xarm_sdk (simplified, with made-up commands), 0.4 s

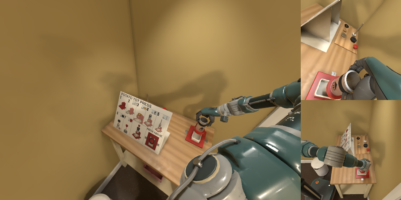R 197 -609 167, -1 2 -100, 100 1 -1, 44, tips 14 17 124, 24 77 125, 6 76 125, -10 40 64, -22 40 58. Base. Camera 112 -65 714, 57 -52 -64, -68 -73 0
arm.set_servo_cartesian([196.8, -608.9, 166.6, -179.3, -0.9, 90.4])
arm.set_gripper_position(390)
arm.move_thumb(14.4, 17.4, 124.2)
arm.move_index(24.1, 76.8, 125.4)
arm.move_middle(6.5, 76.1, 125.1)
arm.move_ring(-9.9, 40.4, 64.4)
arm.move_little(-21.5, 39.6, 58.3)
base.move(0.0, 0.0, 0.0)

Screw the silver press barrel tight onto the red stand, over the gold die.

arm.set_servo_cartesian([196.4, -609.0, 167.9, -179.4, -0.2, 42.4])
arm.set_gripper_position(250)
arm.move_thumb(16.3, 34.6, 121.2)
arm.move_index(23.1, 66.7, 123.3)
arm.move_middle(6.5, 68.0, 123.0)
arm.move_ring(-9.9, 40.4, 60.0)
arm.move_little(-20.6, 40.1, 54.7)
